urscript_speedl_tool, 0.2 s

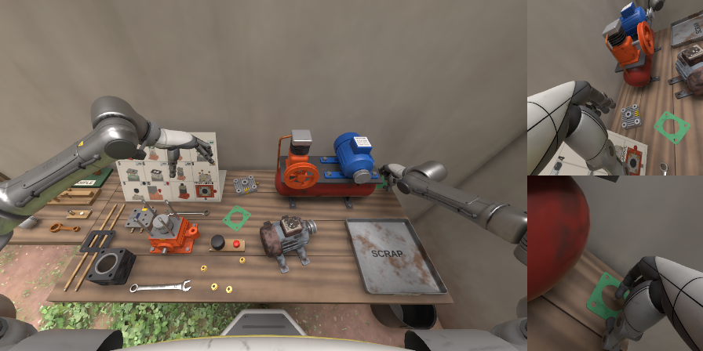R 546 690 553, 0 100 5, -4 -5 100, 20, tips 16 26 122, 17 76 124, 6 47 80, -11 44 71. L -225 435 416, 0 100 0, -80 0 -60, 104, tips 9 10 133, 25 -112 135, 7 -113 135, -11 -113 131. Base. Head 0 49. Camera 715, 0 75 66, 100 0 0

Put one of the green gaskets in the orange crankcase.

speedl(in_tool([-0.001, -0.002, 0.059, 0.00, 0.00, 0.00]), a=5) # right
rq_move(207) # right
set_thumb([0.000, 0.000, 0.000]) # right
set_index([0.000, 0.000, 0.000]) # right
set_middle([0.000, 0.000, 0.000]) # right
set_ring([0.000, 0.000, 0.000]) # right
speedl(in_tool([0.000, 0.000, 0.000, 0.00, 0.00, 0.00]), a=5) # left
rq_move(0) # left
set_thumb([0.000, 0.000, 0.000]) # left
set_index([0.000, 0.000, 0.000]) # left
set_middle([0.000, 0.000, 0.000]) # left
set_ring([0.000, 0.000, 0.000]) # left
set_base([0.000, 0.000, 0.00])
set_head([0.00, 0.00])
